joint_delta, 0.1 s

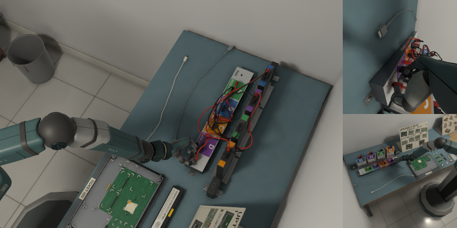R joints 47 77 76 -31 -63, 537 -539 47, -2 -76 -65, 100 -2 -1, 3, tips 18 33 107, 18 57 109, 6 45 63. Torso joints 768. Base. Camera 100 -786 1431, 36 27 -89, 48 -87 -7

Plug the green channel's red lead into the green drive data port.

R501503500491511497t501514492i503487492m500500500 B500500500
